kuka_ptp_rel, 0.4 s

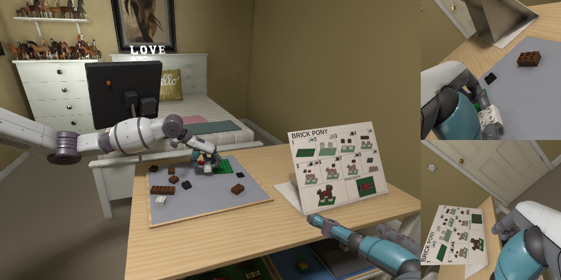R joints 16 44 27 104 80 -54 63, 670 -532 253, 52 82 -24, 76 -57 -31, 119, tips 21 -14 152, 30 130 154, 6 130 155. L joints 61 24 -42 87 40 -60 1, 833 51 46, 12 -3 -99, -80 58 -12, 12, tips 25 -35 133, 26 -81 135, 9 -54 83. Torso joints 493. Base. Camera 303 -574 541, 60 69 -40, 75 -66 0

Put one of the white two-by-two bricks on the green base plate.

R: PTP_REL {A1 -0.19, A2 -0.03, A3 0.19, A4 0.30, A5 -0.05, A6 -0.02, A7 0.13}
L: PTP_REL {A1 8.80, A2 -7.19, A3 -0.29, A4 -17.50, A5 2.60, A6 -2.72, A7 -2.41}
L: GRIP(0.0)
L: SET_middle({middle_x 0.0, middle_y -0.2, middle_z -2.5})
